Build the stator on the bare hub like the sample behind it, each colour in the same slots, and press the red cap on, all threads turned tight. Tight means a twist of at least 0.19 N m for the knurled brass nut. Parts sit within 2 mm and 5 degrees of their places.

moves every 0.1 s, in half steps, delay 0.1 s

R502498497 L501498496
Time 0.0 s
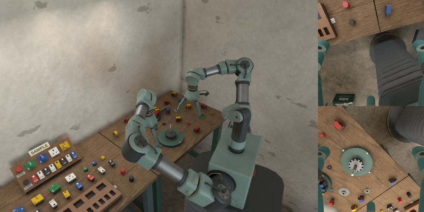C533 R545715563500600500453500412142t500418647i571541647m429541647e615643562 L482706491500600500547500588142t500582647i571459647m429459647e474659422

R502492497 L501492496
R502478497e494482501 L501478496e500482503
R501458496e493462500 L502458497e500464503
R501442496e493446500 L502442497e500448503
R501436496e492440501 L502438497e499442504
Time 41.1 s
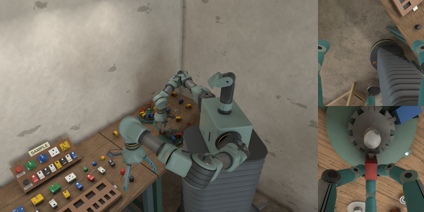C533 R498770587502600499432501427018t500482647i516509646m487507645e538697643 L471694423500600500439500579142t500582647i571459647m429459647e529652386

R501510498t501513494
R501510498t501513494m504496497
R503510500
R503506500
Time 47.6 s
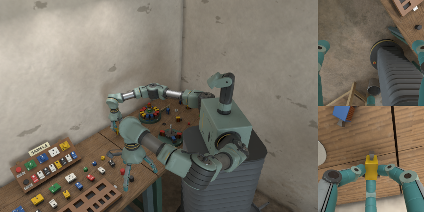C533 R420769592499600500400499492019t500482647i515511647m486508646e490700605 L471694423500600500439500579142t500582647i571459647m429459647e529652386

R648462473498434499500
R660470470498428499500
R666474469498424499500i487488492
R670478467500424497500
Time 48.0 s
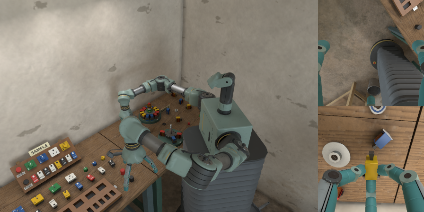C533 R440762588498600500408499461018t500482647i515510647m487507645e503695622 L471694423500600500439500579142t500582647i571459647m429459647e529652386

R670480467500424497500
R668482469500424497500
R666486469500424497500
R657488470500428500500
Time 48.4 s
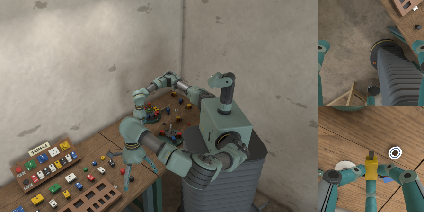C533 R466760584499600500431499428018t500482647i515510647m487507645e517694633 L471694423500600500439500579142t500582647i571459647m429459647e529652386

R643492472500434500500
R625496476498442499500i487487491m509495495
R603500479500452497500
R579508484500464497500
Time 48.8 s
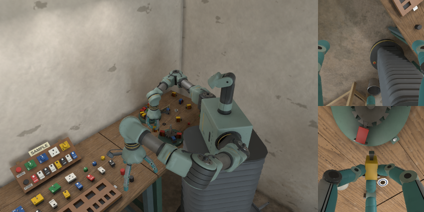C533 R488759580498600500461499408018t500482647i515510647m487507645e528694639 L471694423500600500439500579142t500582647i571459647m429459647e529652386

R553514490501476498500
R532516494
R515510496500494500500
hold
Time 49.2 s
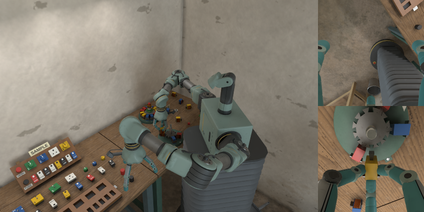C533 R498761578499600500476500403018t500482647i515510647m487507645e531695640 L471694423500600500439500579142t500582647i571459647m429459647e529652386

R504500498
hold
hold
Rt501513494i487486491m508495496
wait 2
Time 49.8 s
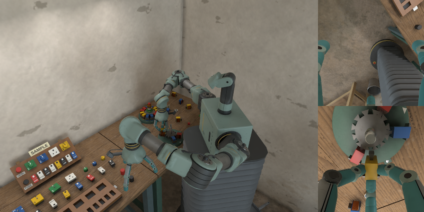C533 R499762578499600499477499403018t500482647i516510647m487507645e531696640 L471694423500600500439500579142t500582647i571459647m429459647e529652386

R500496500
hold
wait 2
R501504498501498498500
R498510499502496497500
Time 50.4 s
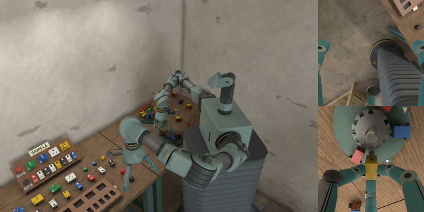C533 R498762578499600499477499403018t500482647i516510647m487507645e531696640 L471694423500600500439500579142t500582647i571459647m429459647e529652386

R498520499t501513494m507496497
R500524500
R501524498
R503518500
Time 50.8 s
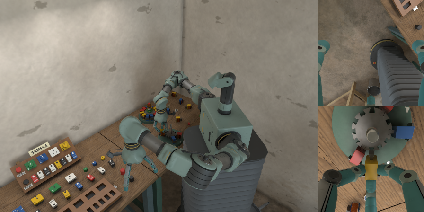C533 R498764578501600500478501402018t500482647i516510647m487508646e530696640 L471694423500600500439500579142t500582647i571459647m429459647e529652386

hold
hold
hold
R501498498
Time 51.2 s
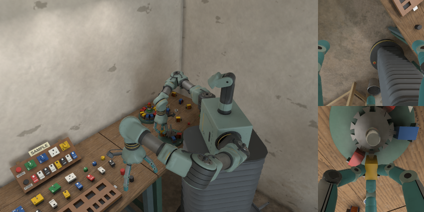C533 R498767578501600500478501402018t500482647i516510647m487508646e530697639 L471694423500600500439500579142t500582647i571459647m429459647e529652386

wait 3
R503500500
R504504498
R504508498t501513493m506496497
R503510500
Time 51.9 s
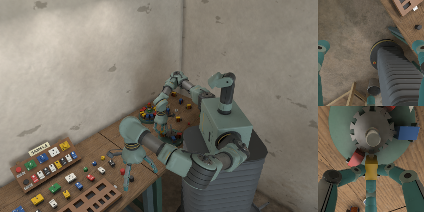C533 R498768578501600500478501402018t500482647i516510647m487508646e530697639 L471694423500600500439500579142t500582647i571459647m429459647e529652386

R503512500
R503510500
hold
hold
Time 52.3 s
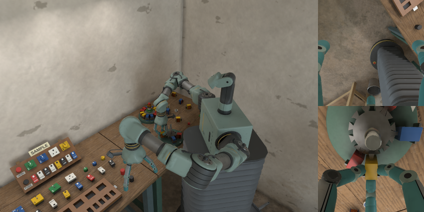C533 R498770578501600500478501402018t500482647i515510647m487507646e529698639 L471694423500600500439500579142t500582647i571459647m429459647e529652386

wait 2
Rt501507497i493492496m503498498
R503494500t500501500i499500500m501500500
R503490500t500499500i501501500m499501500
R503486500
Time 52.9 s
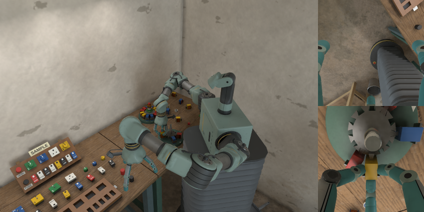C533 R498770578501600500478501402020t500481647i516510647m486508646e529698639 L471694423500600500439500579142t500582647i571459647m429459647e529652386

R500474500500498500500t500499499i501500499m498501499
R495462504500490500500t500494500i505502500m493504501
R478456519500464500500t500492500i507503500m492505501
R459458534500434500500m493504501
